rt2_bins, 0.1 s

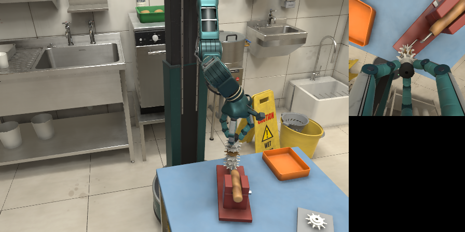R 595 -147 1030, 0 -1 -100, -24 -97 1, 30, tips 0 -24 152, 21 12 152, -19 11 153. Base. Camera 1274 -640 1591, -80 33 -50, 39 92 -2

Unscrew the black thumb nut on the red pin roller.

0 128 128 128 128 129 86 198 128 128 128 128 128 128 128 128 128 128 128 128
